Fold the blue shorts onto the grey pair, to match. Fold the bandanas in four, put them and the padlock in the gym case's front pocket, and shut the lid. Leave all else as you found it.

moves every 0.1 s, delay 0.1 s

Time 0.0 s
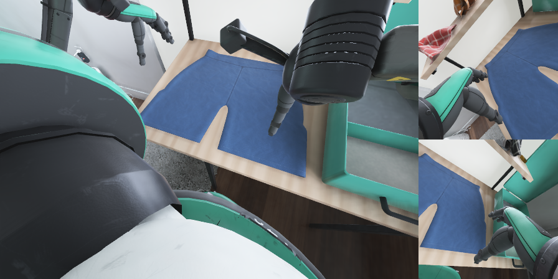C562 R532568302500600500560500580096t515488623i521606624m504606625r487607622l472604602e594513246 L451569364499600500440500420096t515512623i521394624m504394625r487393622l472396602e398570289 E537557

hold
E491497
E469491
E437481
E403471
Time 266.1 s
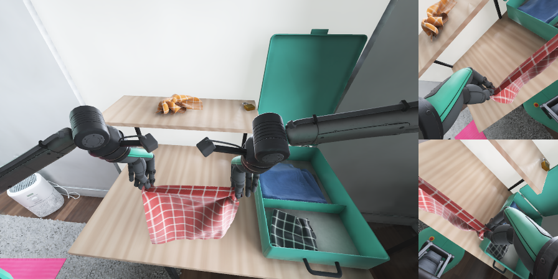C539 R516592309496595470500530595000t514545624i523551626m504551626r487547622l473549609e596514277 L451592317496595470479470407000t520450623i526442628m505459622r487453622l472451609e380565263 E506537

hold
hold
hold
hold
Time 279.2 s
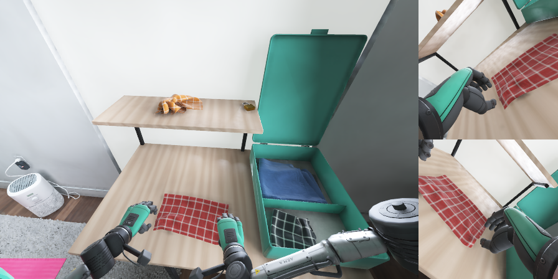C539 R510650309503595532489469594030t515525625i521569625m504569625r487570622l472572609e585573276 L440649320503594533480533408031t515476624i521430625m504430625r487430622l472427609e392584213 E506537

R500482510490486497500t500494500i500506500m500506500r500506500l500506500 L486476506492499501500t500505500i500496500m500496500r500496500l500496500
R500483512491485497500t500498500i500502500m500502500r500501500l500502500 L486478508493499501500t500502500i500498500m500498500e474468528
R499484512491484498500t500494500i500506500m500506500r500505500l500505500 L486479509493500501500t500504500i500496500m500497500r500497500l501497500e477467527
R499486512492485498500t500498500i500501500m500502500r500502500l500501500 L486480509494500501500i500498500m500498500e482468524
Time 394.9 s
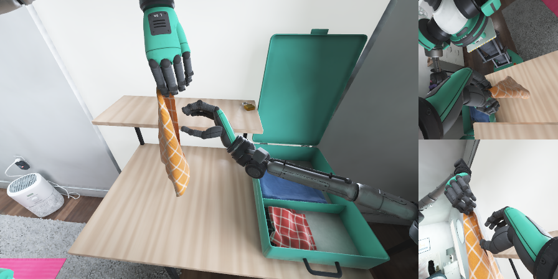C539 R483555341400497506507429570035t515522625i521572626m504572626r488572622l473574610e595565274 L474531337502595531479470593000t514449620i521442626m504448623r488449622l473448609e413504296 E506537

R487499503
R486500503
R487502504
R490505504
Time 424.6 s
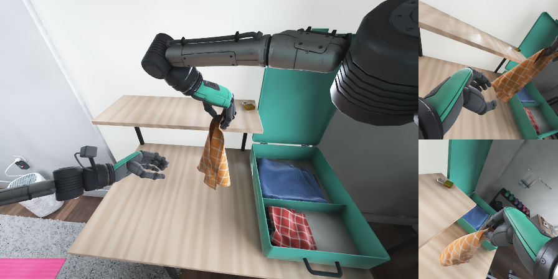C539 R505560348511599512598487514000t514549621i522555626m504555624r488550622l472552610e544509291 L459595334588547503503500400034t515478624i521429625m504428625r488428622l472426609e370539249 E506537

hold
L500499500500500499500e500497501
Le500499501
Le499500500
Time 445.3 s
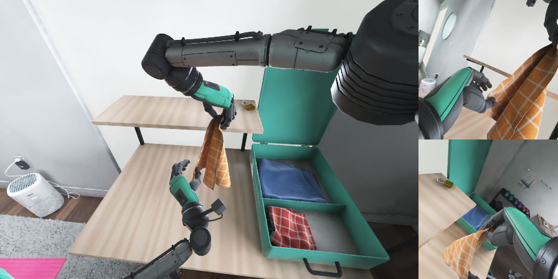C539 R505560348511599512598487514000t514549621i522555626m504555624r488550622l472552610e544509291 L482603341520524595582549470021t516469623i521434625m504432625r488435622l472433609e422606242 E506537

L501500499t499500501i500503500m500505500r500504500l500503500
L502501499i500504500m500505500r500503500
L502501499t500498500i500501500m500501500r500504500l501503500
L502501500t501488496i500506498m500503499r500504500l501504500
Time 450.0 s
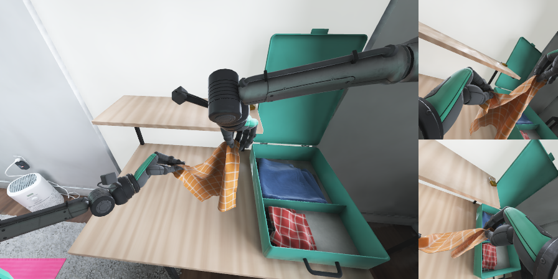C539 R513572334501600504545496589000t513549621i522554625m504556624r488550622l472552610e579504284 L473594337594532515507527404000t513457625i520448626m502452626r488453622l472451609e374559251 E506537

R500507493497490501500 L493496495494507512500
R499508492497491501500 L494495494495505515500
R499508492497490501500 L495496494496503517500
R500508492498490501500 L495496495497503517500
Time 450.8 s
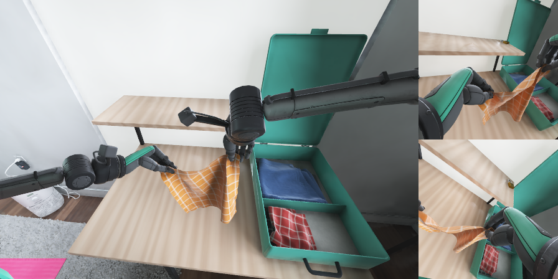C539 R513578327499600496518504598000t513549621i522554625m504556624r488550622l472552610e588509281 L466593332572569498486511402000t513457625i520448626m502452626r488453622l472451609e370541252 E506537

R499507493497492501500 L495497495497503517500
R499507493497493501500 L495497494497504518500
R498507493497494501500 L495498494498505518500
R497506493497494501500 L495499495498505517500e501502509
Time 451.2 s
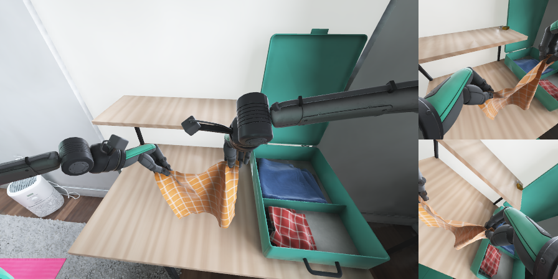C539 R512582324498600492506508599000t513549621i522554625m504556624r488550622l472552610e591511280 L463592329552585492480503402000t513457625i520448626m502453626r488453622l472451609e370540252 E506537

R497506493497494501500 L495499495498505517500e502503510
R497505494497495501500 L495498494498505518500
R497506494497495501500 L494499493498505518500
R497505494498495501500 L494499495499505517500
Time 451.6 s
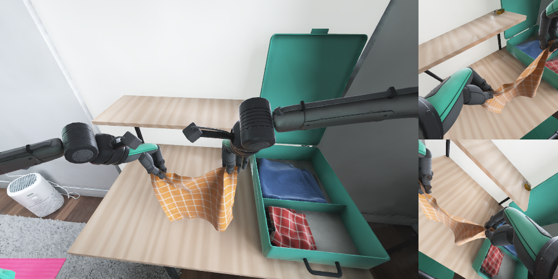C539 R511584321498599488499512599000t513549621i522554625m504556624r488550622l472552610e592513280 L460592326530595486473494404000t513457625i520448626m502453626r488453622l472451609e372542256 E506537

R497506493498496501500 L495499495499505516500
R497505494497496501500 L496499495498505515500
R498504495497496500500 L497499496498504513500
R499503496498497500500 L497500497499503510500
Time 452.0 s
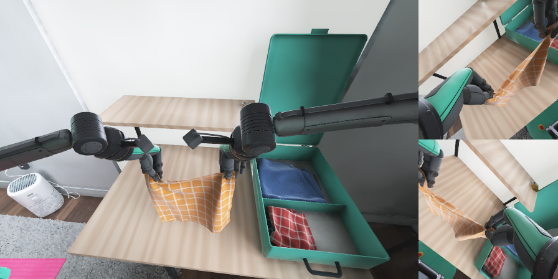C539 R509586319498599484492516598000t513549621i522554625m504556624r488550622l472552610e593514280 L457592324507598483469486406000t513457625i520448626m502453625r488453622l472451609e374545262 E506537

L498500497500502506500
R499501499 L499500498500501503500
hold
L500500500500500501500
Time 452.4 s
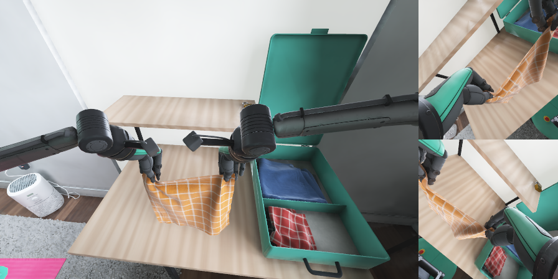C539 R509587318498598483490517598000t513549621i522554625m504556624r488550622l472552610e593515280 L456592323499598482468483407000t513457625i520448626m502453625r488453622l472451609e375547265 E506537

hold
hold
L500499500
hold
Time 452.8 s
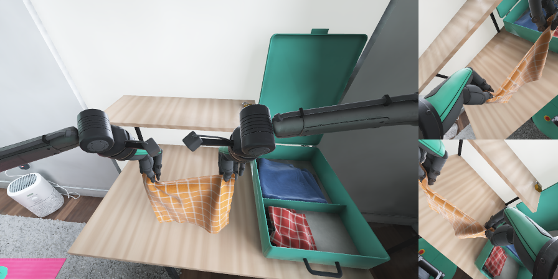C539 R509587318498598483490517598000t513549621i522554625m504556624r488550622l472552610e593515280 L456592323498598482468483407000t513457625i520448626m502453625r488453622l472451609e376547265 E506537

R500499499
hold
hold
hold
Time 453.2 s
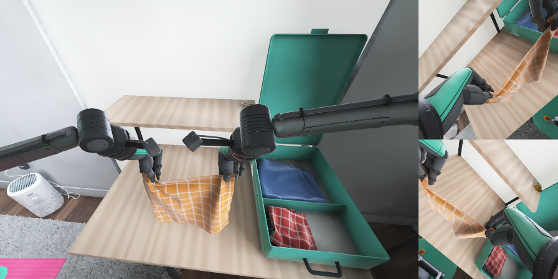C539 R509587317498598483490517598000t513549621i522554625m504556624r488550622l472552610e593515280 L456592323498598482468483407000t513457625i520448626m502453625r488453622l472451609e376547265 E506537

hold
hold
hold
hold
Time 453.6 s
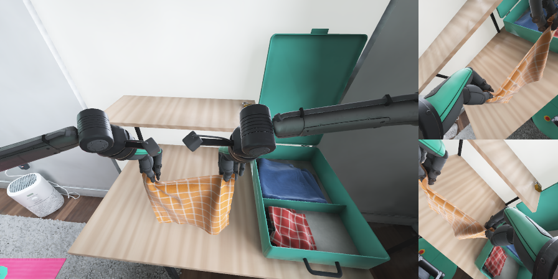C539 R509587317498598483490517598000t513549621i522554625m504556624r488550622l472552610e593515280 L456592323498598482468483407000t513457625i520448626m502453625r488453622l472451609e376547265 E506537

hold
hold
hold
hold
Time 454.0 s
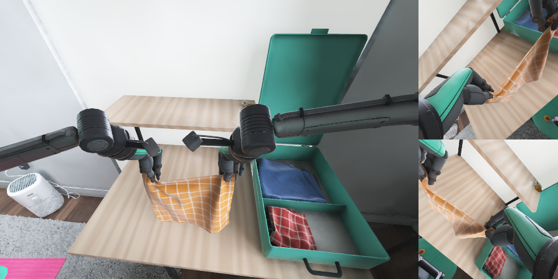C539 R509587317498598483490517598000t513549621i522554625m504556624r488550622l472552610e593515280 L456592323498598482468483407000t513457625i520448626m502453625r488453622l472451609e376547265 E506537

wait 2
R500501499 L500501499
R500502498499500500500e499498500 L500502498499500500500
R500505496497500500500e500498500 L499505496497499500500
R500509494496501500500 L497509494496498501500
R500514491494501500500 L496514492494498502500
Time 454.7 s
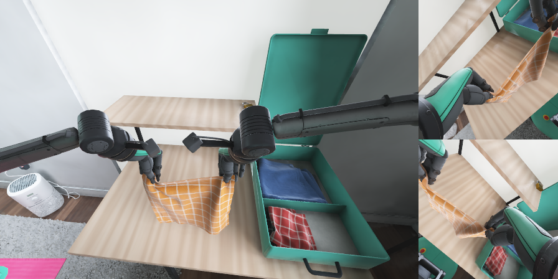C539 R509588317498598481490519598000t513549621i522554625m504556624r488550622l472552610e592514280 L456593323498598481469481407000t513457625i520448626m502453625r488453622l472451609e376547265 E506537

R501518490493502500500 L496518492493498502500
R501521493494502500500 L497521493494499501500
R501523497495501500500 L498523497496499501500
R501523502 L499523502497499501500
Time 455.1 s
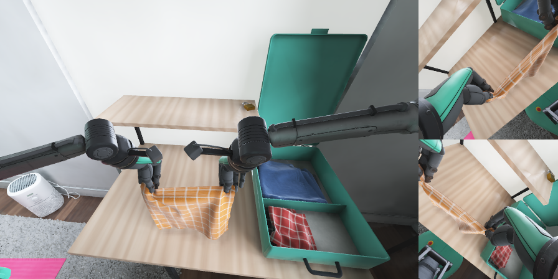C539 R509595313497596473493527596000t513550620i522554625m504556624r488550622l472552610e592518282 L454600319497596472472473408000t513456625i520448626m502453625r488453622l472451609e376549265 E506537

R501523507 L500523506
R501521512 L501521511500500500500
R502519516e494507505 L502519514501500500500
R502518518501500500500 L502517516502500500500
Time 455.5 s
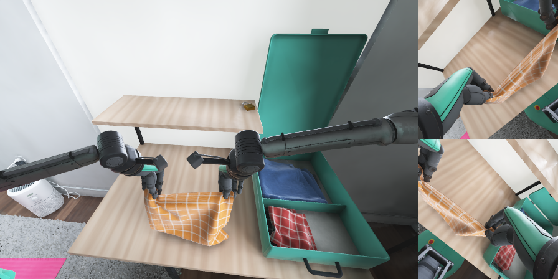C539 R509605315497595470493530595000t513550620i522554625m504556625r488550622l472552610e590523284 L454610321497595470473470409000t513456625i520448626m502453625r488453622l472451609e378553267 E506537

R502517519502500501500 L502517517
R502518519502500501500 L502517517502500500500
R502518519502500500500 L502517517502500500500
R502517519502500500500 L502517517502500500500
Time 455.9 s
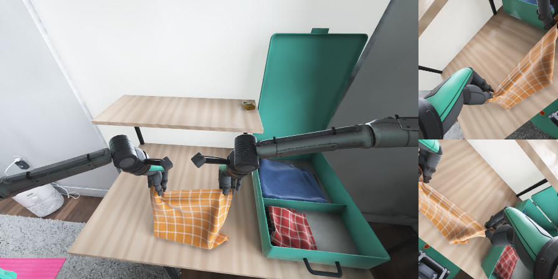C539 R510612323497596472493528596000t513550620i522554625m504556625r488550622l472552610e588527286 L455617328497596471473471408000t513456625i520448626m502453625r488453622l472451609e381557270 E506537

R502517519502500500500 L502517517502500500500
R502517519502500500500 L502517517
R502518518 L502516518502500500500
R502517519502500500500e490507505 L502516517502500500500
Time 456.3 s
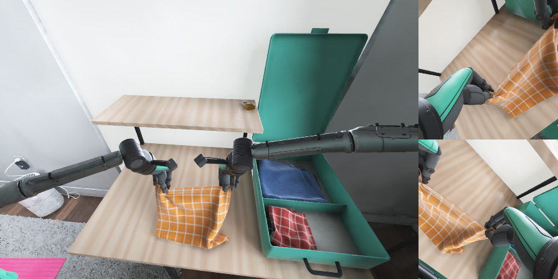C539 R511620331497596474493526596000t513550620i522554625m504556624r488550622l472552610e585532288 L456624336497596473472473408000t513456625i520448626m502453625r488453622l472451609e384562273 E506537

R502517519e489507505 L502517517502500500500
R501517519502500500500 L502517517502500500500
R501518518502500500500 L501517517502500500500
R502518519 L502517517502500500500
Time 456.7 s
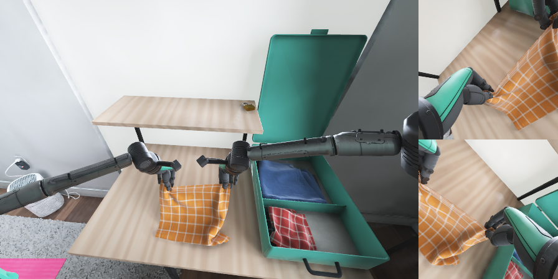C539 R512628339497597475493525597000t513550620i522554625m504556624r488550622l472552610e581536290 L457632343497597475472475407000t513456625i520448626m502453625r488453622l472451609e389566276 E506537

R502517519502500500500 L502517517502500500500
R502517519502500500500 L502517518502500500500
R502517519503500500500 L502517518502500500500
R502517519503500500500 L502515518503500499500
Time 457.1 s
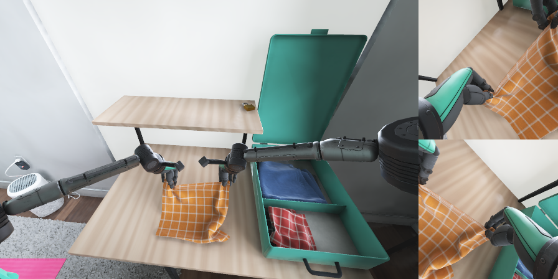C539 R513636347498597477493523597000t513550621i522554625m504556624r488550622l472552610e577542292 L458639351497597477472477407000t513457625i520448626m502453625r488453622l472451609e394570279 E506537

R501516520504500500500 L502514518504500499500
R501514521505500500500 L502513518505500500500
R502513521505500499500 L502512519506500500500
R502513521506500500500 L502511520506500500500
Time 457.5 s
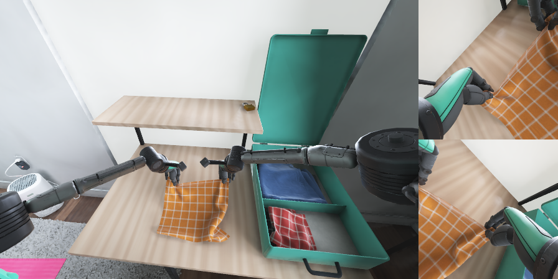C539 R514642356498598482493518598000t513550621i522554625m504556624r488550622l472552610e572548292 L458646359498598481472482406000t513457625i520448626m502453625r488453622l472451609e399573282 E506537

R501513521507500500500e490518499 L503511520506500499500
R502513521507501499500 L503511521507500499500
R502513522507500499500 L503510521507500499500
R502512522507500500500 L502510520507500499500e512503507
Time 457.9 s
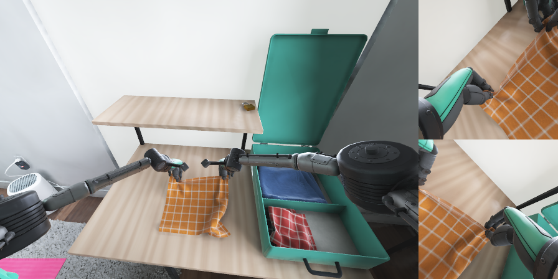C539 R515648365499599490493510599000t513549621i522554625m504556624r488550622l472552610e567554292 L459651367499599490472490405000t513457625i520448626m502453625r488453622l472451609e404576284 E506537

R501513521507500500500 L502510520507500500500
R501512521506500500500 L502510520507500500500
R501511520506500499500 L503509518506500499500
R502509517506500499500 L501508515505499499500
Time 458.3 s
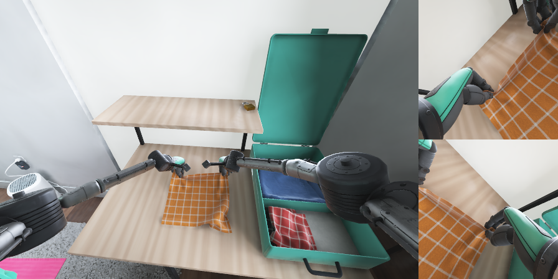C539 R516653374500600499493501600000t513549621i522554625m504556624r488550622l472552610e560561292 L461655376500600499471499404000t513457625i520448626m502453625r488453622l472451609e410578286 E506537

R501507512505500500500 L501506512504499500500
R501504508 L501503507503500500500
R500502504 L501501503
hold
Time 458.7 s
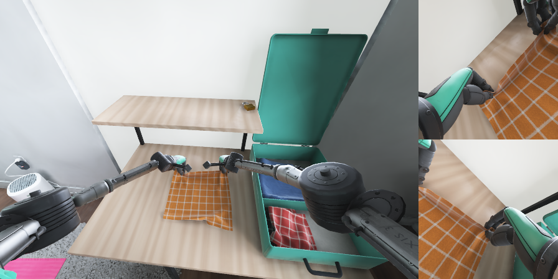C539 R516657380500600505493495600000t513549621i522554625m504556624r488550622l472552610e553565290 L461658381501600504472504404000t513457625i520448626m502453625r488453622l472451609e415579288 E506537

R499500500501500500500 L500500500
hold
hold
R501499499 L500499499
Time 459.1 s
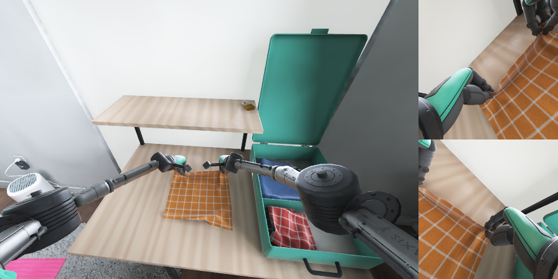C539 R516657381500600505493495600000t513549621i522554625m504556624r488550622l472552610e552566290 L461658382501600505472505404000t513457625i520448626m502453625r488453622l472451609e415579288 E506537

R500498497499500500500 L499498497
R500495493498500500500 L499496493498500500500
R499492488497500500500 L499493488497500500500
R500488482496501500500 L498490483496500501500
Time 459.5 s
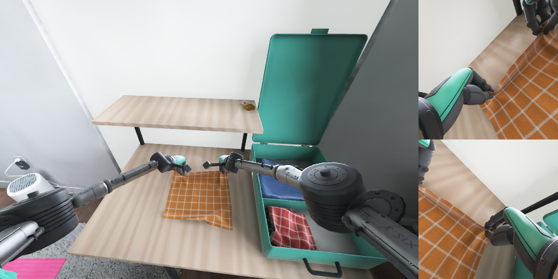C539 R516656379500600504493496600000t513549621i522554625m504556624r488550622l472552610e554565290 L461657380501600504472504404000t513457625i520448626m502453625r488453622l472451609e413579287 E506537

R498485478494501500500e523480505 L497488479495500501500
R498483474493500500500e523479504 L497486476494500501500
R498483473493500500500e522480502 L497486474493500501500
R498483472493500501500e521482501 L497486474493500500500
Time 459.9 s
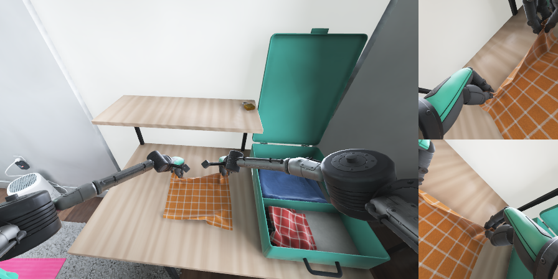C539 R515650370500600497494503600000t513549621i522554625m504556624r488550622l472552610e564557292 L460652372499600497472497404000t513457625i520448626m502453625r488453622l472451609e406577284 E506537

R498484472492500501500 L497486474492500500500
R499482473493500500500 L497484475493500501500
R498480474493500500500 L497483476494500501500
R498480474494500501500 L497482477495500500500
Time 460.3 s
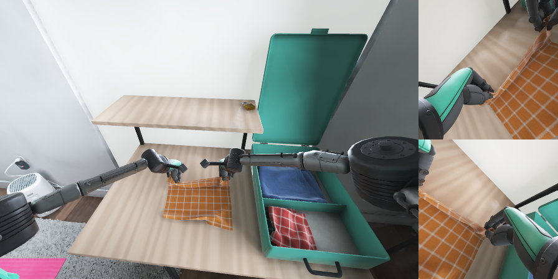C539 R514643359499599488494512599000t513549621i522554625m504556624r488550622l472552610e572550292 L459646361499599488472488405000t513456625i520448626m502453625r488453622l472451609e399574281 E506537

R498479475495500501500 L498480478496500500500
R498477477497500500500e514482497 L498478478496500501500
R498476477497500500500e511481498 L498478479
R498476477 L497477481498500500500
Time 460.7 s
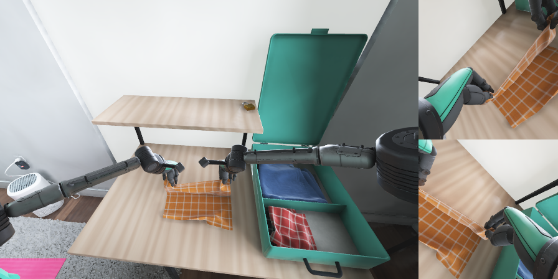C539 R513634348498598482494518598000t513550621i522554625m504556624r488550622l472552610e579544291 L458638351498598482472482406000t513456625i520448626m502453625r488453622l472451609e393570278 E506537

R498476478498500500500 L497477480498500500500
R498475479498500500500 L498476480497500500500
R498476478497500500500 L498477480
R498476478 L498477481498500500500e488484494
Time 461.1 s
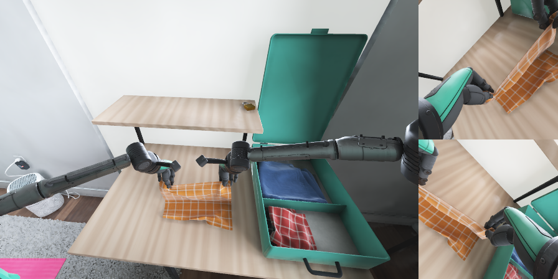C539 R512624339498598480494520598000t513550621i522554625m504556625r488550622l472552610e584538289 L457628343498598480472480406000t513456625i520448626m502453626r488453622l472451609e387565274 E506537

R498475478498499500500 L498477480498500500500
R498476478498499500500 L498476480498500500500
R498476478497500500500e505484496 L497476480497500501500
R498475478 L497476481
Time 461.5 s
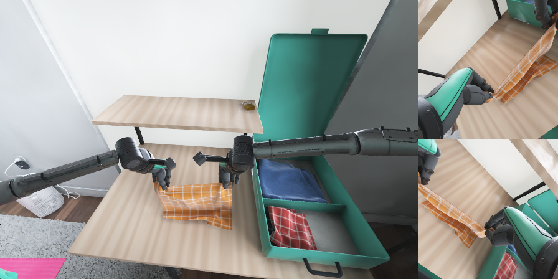C539 R511614330497597478494522597000t513550621i522554625m504556625r488550622l472552610e588532287 L456619335498598478473478406000t513456625i520448626m502453626r488453622l472451609e382559271 E506537

R498475478498500500500 L498477480498500500500
R498476478 L498477479498500500500
R498476478498500500500 L498476479
R498477478 L497477480
